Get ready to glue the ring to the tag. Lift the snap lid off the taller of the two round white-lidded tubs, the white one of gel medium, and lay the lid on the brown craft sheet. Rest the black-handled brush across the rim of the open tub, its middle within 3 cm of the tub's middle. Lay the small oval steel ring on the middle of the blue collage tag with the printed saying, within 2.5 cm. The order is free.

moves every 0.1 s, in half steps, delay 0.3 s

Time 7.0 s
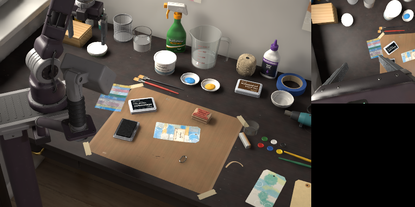C543 R447763616498600504596503473110e452656566

hold
R516510510501504497500
R541526525503508492500
R561538535506516486500
R569542538512522479500
R570542540517528474500
R570540540518528473500
R570538540518528473500
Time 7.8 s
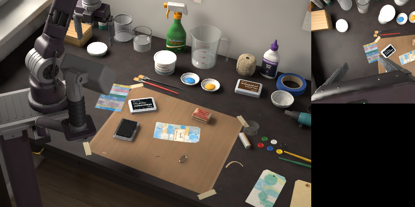C543 R456769621505600506594497466110e454659570

R568536540521528474500
R568536540522528476500
R567536537522526476500
R567534539525526477500
R567534543527526478500
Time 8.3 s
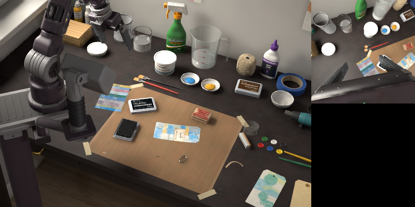C543 R473779631529594516581485443110e450663583

R568536545529526477500
R566536541530524479500
R568536540532522478500
R568536540532522478500
R568536540533522480500
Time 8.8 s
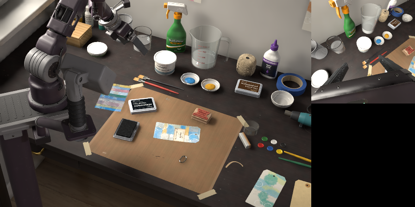C543 R490789640551583524562484423110e460676593

R570536540531520481500
R564534536526514485500
R552530530515508490500
R536520520509504496500
R518510509
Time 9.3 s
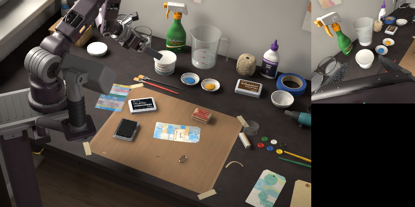C543 R507798650568566532545496411110e471696601

R504504503
hold
R500500500
hold
hold
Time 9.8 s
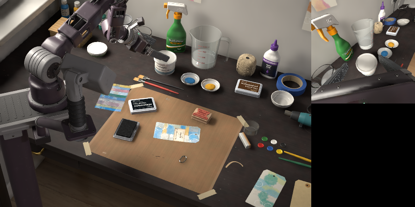C543 R513802653571562534543500410110e474704603

R502504499
R509520496
R519542493
R522564496
R521574501
R513568505
R509554505
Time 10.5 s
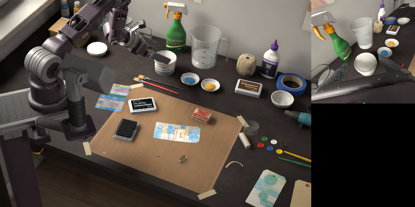C543 R515805653571562534543500410110e476708603

R504530503500498500500
hold
hold
hold
R500500500500500500460
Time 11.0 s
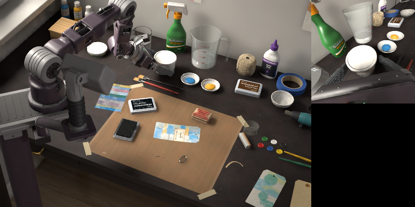C543 R518820653571562534543500410110e479722605

R500500500500500500460
R500500500500500500460
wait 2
R500500500500500500460
R500500500500500500490
R500500500500500500490
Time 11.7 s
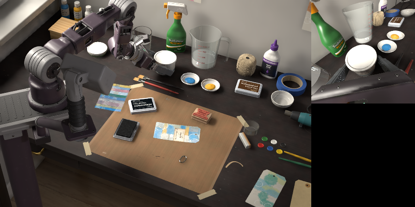C543 R518820653571562534543500410087e479722605

R500500500498500501490
R497502499493500512500
R496504497486500527500
R494506496482500535500
R494506496483500535500
R495502498490500525500
hold
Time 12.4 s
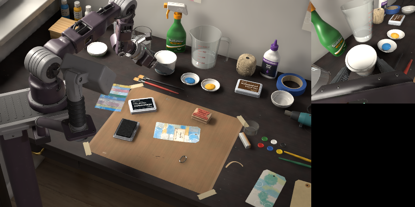C543 R518820653566569531543500410082e479718604

R497502499499500503500
hold
hold
hold
R497502499494500510500
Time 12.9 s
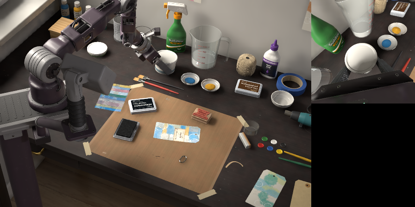C543 R517820653554580526543500410081e479713602

R496502497491500518500
R497500499494500514500
hold
hold
R497504499499500503500
hold
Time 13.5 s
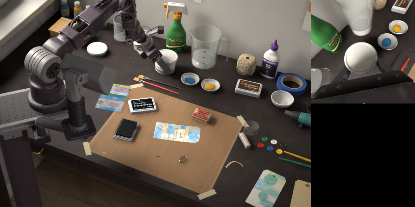C543 R517820653547585523543500410081e478711603

hold
R500500500500500500500
hold
hold
hold
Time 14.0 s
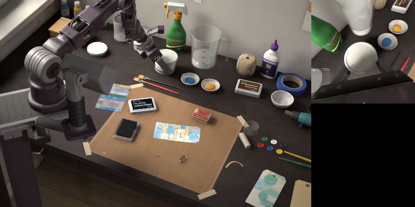C543 R517820653547585522543500410081e478711603

R500500500500500500529
hold
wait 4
R502494499497500504500
R504480498493500512500
R505462502491500518500e459462517
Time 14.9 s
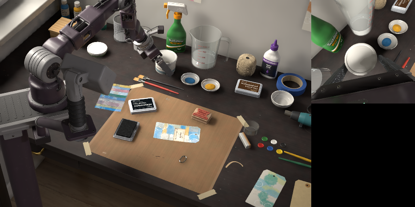C543 R517820653547585523543500410110e478711603

R508452507493500517500
R505454506494500516500
R501470502494500512500
R499486498495500507500
hold
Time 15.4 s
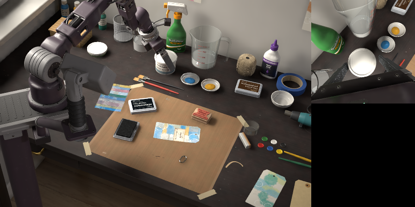C543 R518813654538591518543500410110e472705605

hold
hold
R500500500500500500475
hold
hold
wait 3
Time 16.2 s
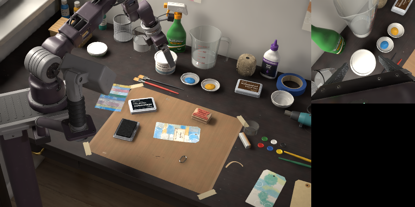C543 R518810653533593516543500410110e476704602

hold
hold
R500494500500500500493
R500480500
R500466500
R500458500
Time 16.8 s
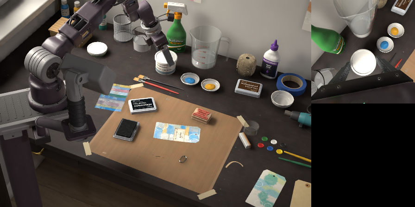C543 R518810653533593516543500410091e476704602

R499460498500500500500
R499476498
hold
hold
hold
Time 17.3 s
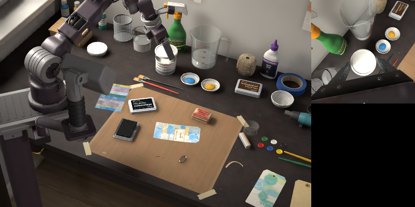C543 R518801653534593516543500410091e476698599

R505504469500504500500
R510510433500510500500
R516514404499520503500
R517516392497526504500e482472495
R515516397499526503500e475480508
R511516413499522503500e452494534
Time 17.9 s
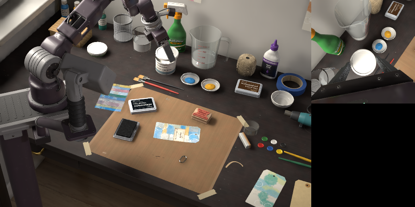C543 R519802647534593515540500409091e475695598

R508516416497520504500e434514556
R511512408498522501500
R516512395497528499500
R519522387497530499500
R518536385497530499500
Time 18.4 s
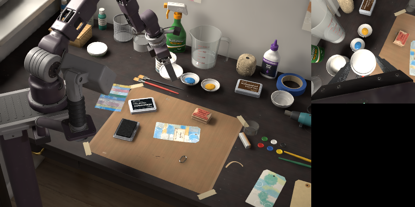C543 R523806624533594509522501402091e466692603

R516554404497526499500
R511564430497520499500
R505564460497512499500
R501550484
R500530496
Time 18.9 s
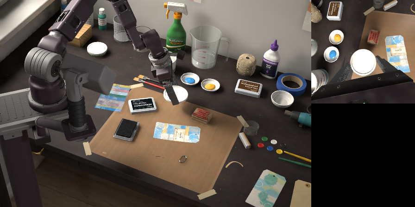C543 R527813598534594500498501400091e463703610

hold
hold
hold
R500500500500500500512
hold
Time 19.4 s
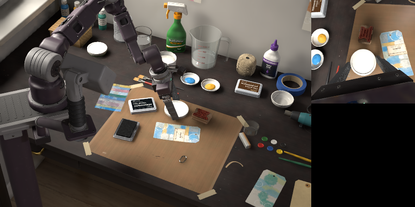C543 R527823592535594498493500400091e465715613

hold
hold
R499490498
R499460494500502500500
R502438477500506500500
R506434444501516502500
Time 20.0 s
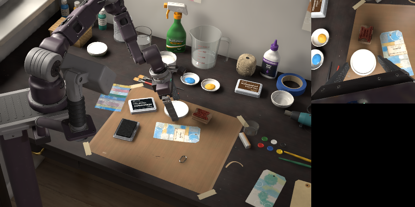C543 R527823592535594498493500400103e465715613

R510448411501524502500
R512472390499530503500
R513492383499532503500
R512504381499532503500
R512506381501530502500
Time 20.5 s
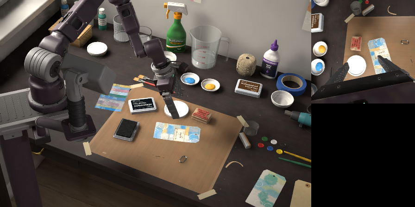C543 R529810580534594494481501402103e468702607

R512506381500530500500
R511506384497530499500e553518454
R511508388497528499500e551520453
R510506400497522499500e545518452
R508504421e536514459
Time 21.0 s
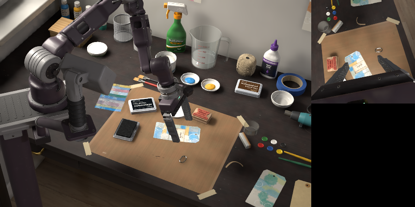C543 R531811550530594486456501410103e482702595

R505502446498504501500e524512471
R503502474e512508488
R500500491e503502496
hold
hold
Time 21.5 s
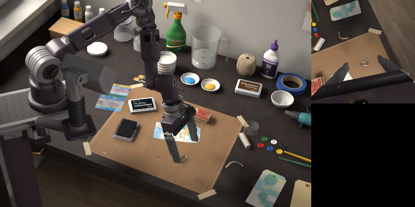C543 R533812530528594482445500417103e493706584

hold
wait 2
R499516503500498500460
R500532504500496500460
R501544506500492500460
R501546506502492499500
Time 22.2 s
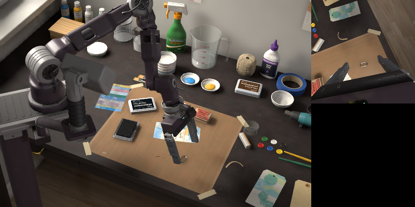C543 R533812530528594481445500417103e493706583

R498540505499496498460
R497528504499498498471
R499514503
hold
hold
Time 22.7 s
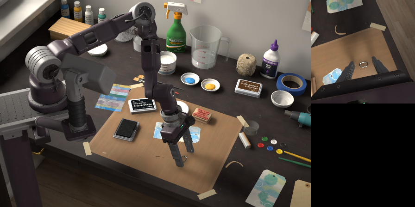C543 R533822531529594482449500414063e495717586

hold
hold
hold
R500500500500500500480
hold
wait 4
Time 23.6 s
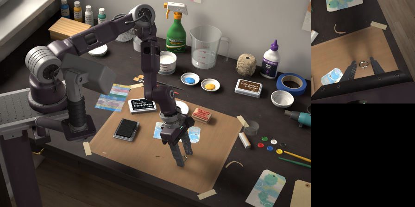C543 R533823531529594483449500414042e495719587

R501490502500500500494
R500472504
R498458510
R496458515
R498468514
hold
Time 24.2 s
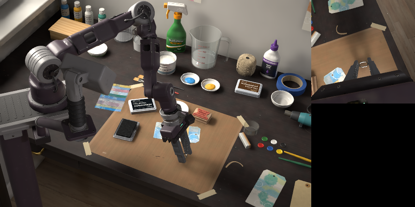C543 R533820532530594483449500414033e494717587

hold
R500500500
hold
R500500504
R497500530
R493500563
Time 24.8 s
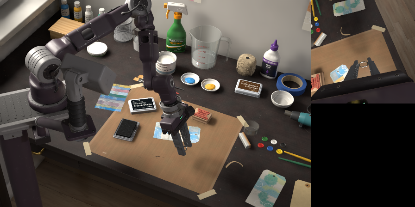C543 R533815534529594483449500414033e492709587

R489502592501500502500
R489506603
R490518598
R492530579
R493538550
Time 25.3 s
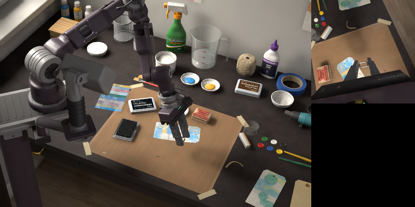C543 R531815547529594483449500414033e486707593

R498536523
R499522507
hold
hold
hold
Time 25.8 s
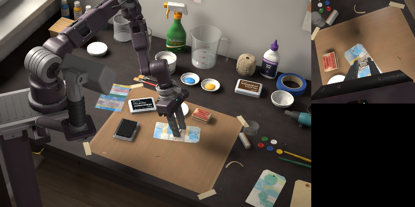C543 R530822561529594483449500414033e480711601

R500500500500500500512
hold
hold
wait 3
R501482502e494486501
R498452505e489450492
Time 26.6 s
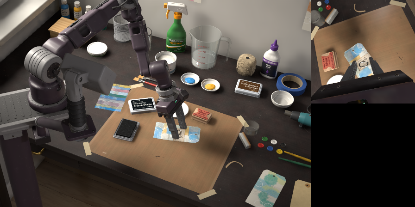C543 R530823562529594483449500414045e480712601

R492432526502500499500
R485428556504498500500
R476442585506494499500
R471464601506494499500
R467486611506494499500
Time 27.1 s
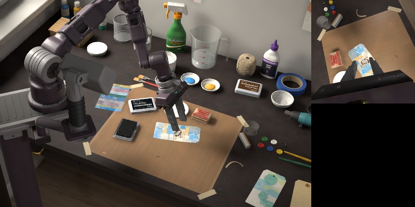C543 R529813565529594484449501414045e478703600

R469496615506494499500
R467498616508494498500
R466500614509494500500
R467500616509494500500
R469500615508494498500
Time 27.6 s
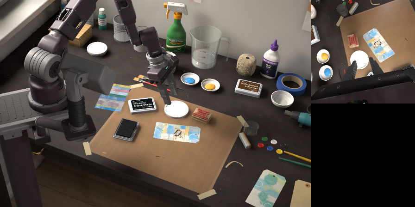C543 R522806591531595490454506412045e467691602

R468500613506496499500
R469500606506496499500
R473500593506496499500
R479500572
R487500546
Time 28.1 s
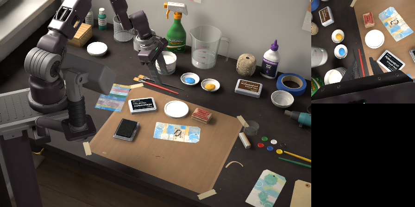C543 R513806619532595497457511410045e461690605

hold
R498500505
hold
hold
hold
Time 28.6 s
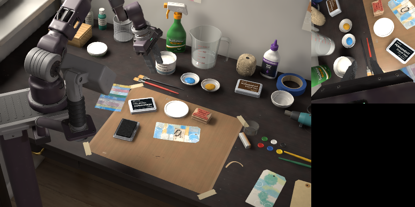C543 R510806632533595499459513410045e460693607

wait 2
R511514495500498500472
R521528492
R526540490500496500500
R523542489500496500500
R520544490500496500500
R516546492
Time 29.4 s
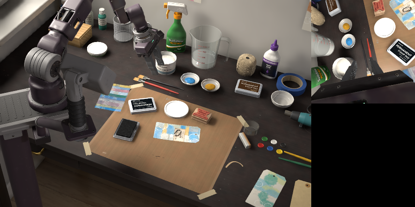C543 R511809632533595499459513410035e462695607

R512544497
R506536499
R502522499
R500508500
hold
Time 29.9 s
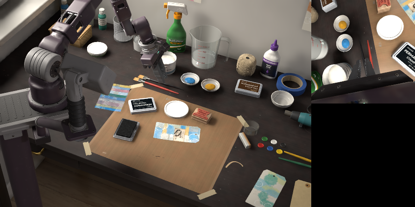C543 R516820629532595500462513409017e465704610

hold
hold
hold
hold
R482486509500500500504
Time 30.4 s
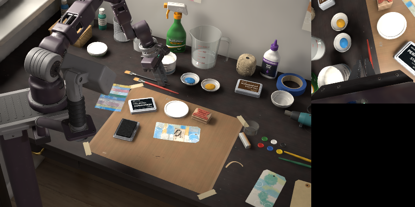C543 R516823629532595500462513409017e464707611

R462472518
R441470529
R426478536500502500500
R415488541
R415494541
